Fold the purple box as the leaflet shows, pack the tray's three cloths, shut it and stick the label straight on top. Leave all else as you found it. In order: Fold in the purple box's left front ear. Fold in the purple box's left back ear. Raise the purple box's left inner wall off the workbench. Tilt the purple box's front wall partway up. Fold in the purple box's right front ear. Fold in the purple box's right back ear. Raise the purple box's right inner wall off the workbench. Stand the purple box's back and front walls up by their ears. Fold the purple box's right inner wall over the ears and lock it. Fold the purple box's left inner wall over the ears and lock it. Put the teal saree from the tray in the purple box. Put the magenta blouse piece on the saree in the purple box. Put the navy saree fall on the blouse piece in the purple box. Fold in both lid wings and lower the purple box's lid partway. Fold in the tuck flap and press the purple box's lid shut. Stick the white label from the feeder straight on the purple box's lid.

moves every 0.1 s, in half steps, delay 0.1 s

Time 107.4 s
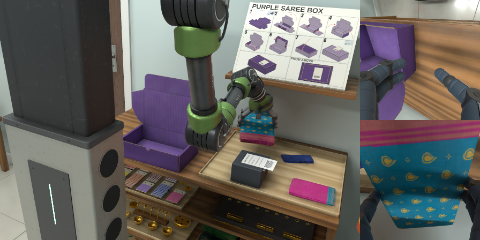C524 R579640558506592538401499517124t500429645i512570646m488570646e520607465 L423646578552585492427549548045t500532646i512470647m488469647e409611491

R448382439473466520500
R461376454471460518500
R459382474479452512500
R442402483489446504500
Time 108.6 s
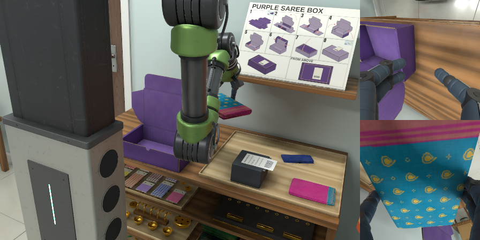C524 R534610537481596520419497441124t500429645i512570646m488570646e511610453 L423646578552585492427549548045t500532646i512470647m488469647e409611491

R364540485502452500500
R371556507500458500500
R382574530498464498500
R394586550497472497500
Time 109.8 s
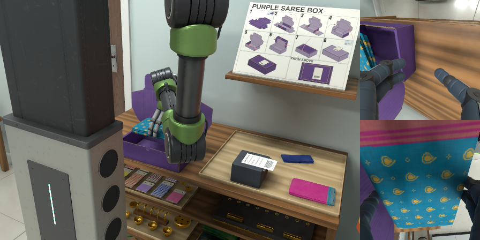C524 R483647555483598508454499411124t500429645i512570646m488570646e504610452 L423646579552585492427549548045t500532646i512470647m488469647e409611491

hold
hold
hold
hold
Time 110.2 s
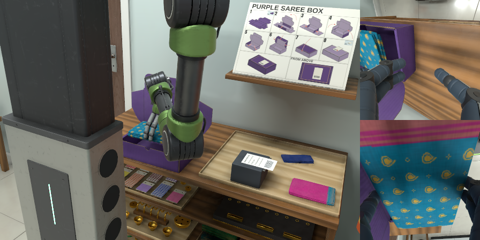C524 R480651557484598508455500411124t500429645i512570646m488570646e503610455 L423646579552585492427549548045t500532646i512470647m488469647e409611491

hold
hold
R503498497
hold
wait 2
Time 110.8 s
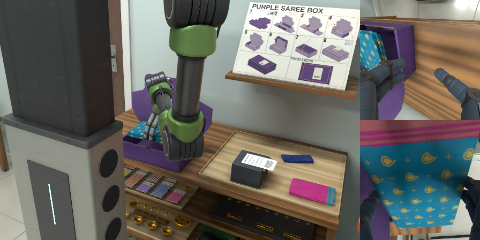C524 R480651557484598508455500411124t500429645i512570646m488570646e503610455 L423646579552585492427549548045t500532646i512470647m488469647e409611491

hold
R508522510502500498500
R512546519
R512570519502502498500
R508578510
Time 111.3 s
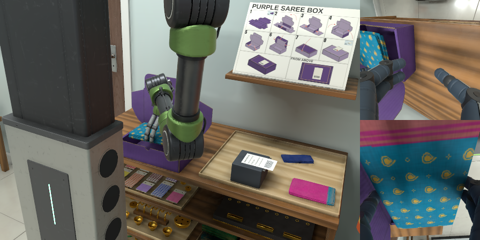C524 R481654559485598508455500411124t500429645i512570646m488570646e503610455 L423646579552585492427549548045t500532646i512470647m488469647e409611491

R503582503
R500576498
R500564498
R501550496t500523504i500477504m500478504
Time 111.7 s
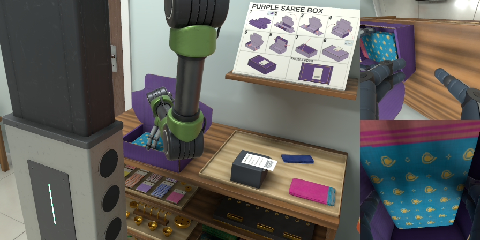C524 R482667560485598509454501411124t500429645i512570646m488570646e503609456 L423646579552585492427549548045t500532646i512470647m488469647e409611491

R500530498t500508502i500492502m500493502
Rt500499500i500501500m500501500
Rt500499501i500503500m500503500
Rt500498501i500504500m500504500
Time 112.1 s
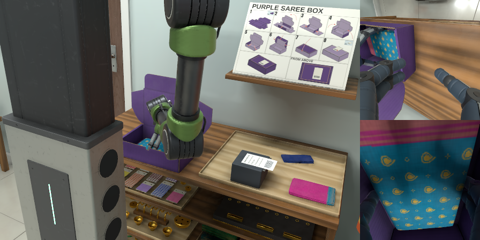C524 R482674560485598509454501411126t500427644i512571646m488571646e503609456 L423646579552585492427549548045t500532646i512470647m488469647e409611491

Rt500497500i500504500m500504500
Rt500497500
Rt500497499i500501500
Rt500497499
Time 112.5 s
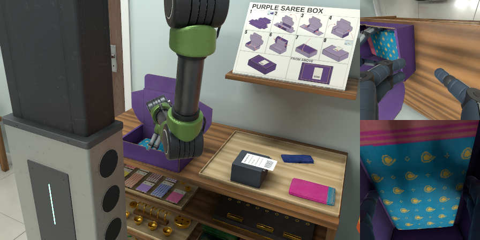C524 R482674560485598509454501411126t500425645i512576646m488576646e503609456 L423646578552585492427549548045t500532646i512470647m488469647e409611491

hold
hold
R500452498t500497499
R501406496
R504370482
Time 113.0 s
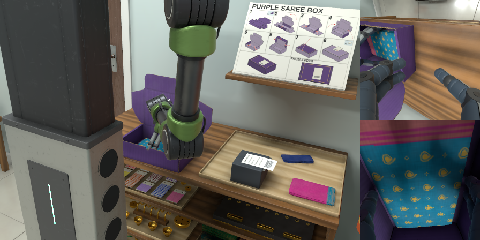C524 R482671560485598509454501411126t500424645i512576646m488576646e503609456 L423646579552585492427549548045t500532646i512470647m488469647e409611491

R510364463499502504500t500504500i500495501m500495501
R535376446508518518500t500509503i500493502m500493502
R562390436521538534500t500520506i500486504m500485504
R583396435531554544500t500502500i500499500m500498500
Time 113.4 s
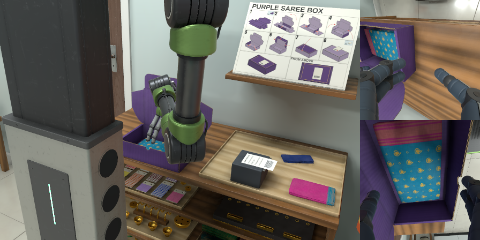C524 R485650555481597512450501413125t500428646i512571647m488571647e504610452 L423646579552585492427549548045t500532646i512470647m488469647e409611491

R591396437532560548500t500506501i500495501m500495501
R593394445530562550500t500492497i500505498m500506498
R597396455526564549500t500495498m500504498
R604404467521568550500
